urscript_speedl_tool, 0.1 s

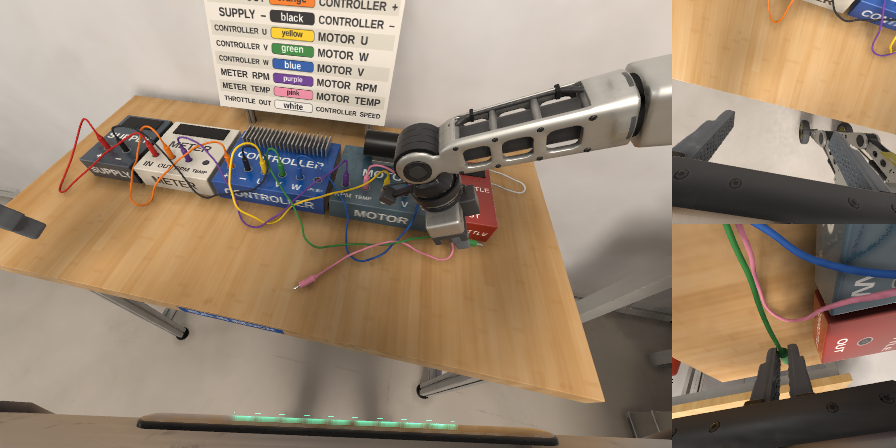R 224 413 265, 55 83 -9, 18 -1 98, 11. L -420 266 196, 4 98 19, 98 0 -18, 110. Base. Head 2 54. Camera 482, 0 81 58, 100 0 0

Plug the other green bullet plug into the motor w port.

speedl(in_tool([-0.001, 0.009, -0.051, 0.25, 0.47, 0.45]), a=5) # right
rq_move(255) # right
speedl(in_tool([0.000, 0.000, 0.000, 0.00, 0.00, 0.00]), a=5) # left
rq_move(0) # left
set_base([0.000, 0.000, 0.00])
set_head([0.00, 0.00])
